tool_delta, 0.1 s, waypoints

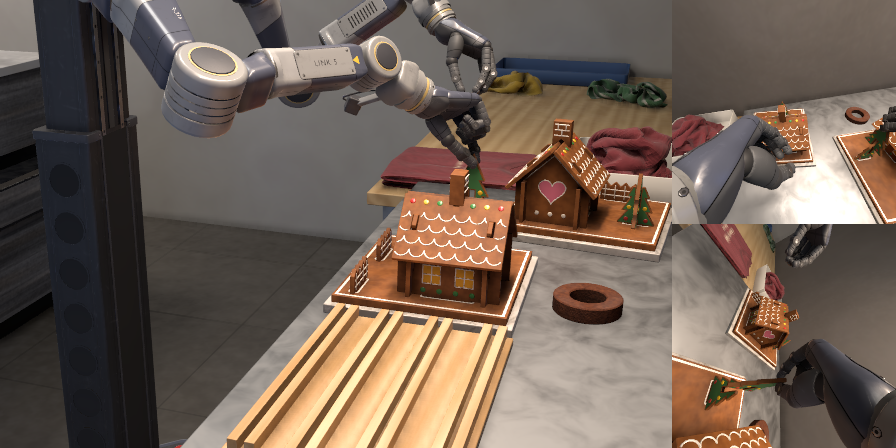R 216 371 1375, 50 85 -17, 61 -21 76, 0, tips 14 41 124, 20 58 124, 6 43 71, -10 40 63, -21 39 56. L 243 307 1640, -7 87 -49, -99 0 15, 12, tips 15 -33 124, 21 -60 125, 4 -61 125, -12 -61 121, -27 -63 109. Base. Camera 559, 0 33 94, 100 0 0

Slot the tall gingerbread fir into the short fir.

R506496508500502502500t501509497i500492498m500500500r500500501l500500501 L500500500499499501501t500500500i500500500r500500501 B500500500
